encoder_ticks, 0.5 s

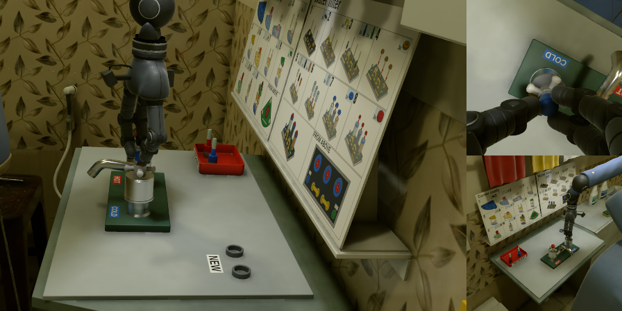R joints 134 32 -113 130 -67 30 57, 552 -90 152, -2 2 -100, -64 77 3, 8, tips 0 -15 174, 15 16 176, -15 15 176. Torso joints 505. Camera 816 -1072 510, -9 94 -33, 99 13 10
3571,2408,764,3522,1291,2392,2697,8,0,-15,174,15,16,176,-15,15,176,505

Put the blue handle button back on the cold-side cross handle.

3568,2408,763,3522,1291,2389,2698,0,0,6,164,15,-3,169,-15,-2,169,505
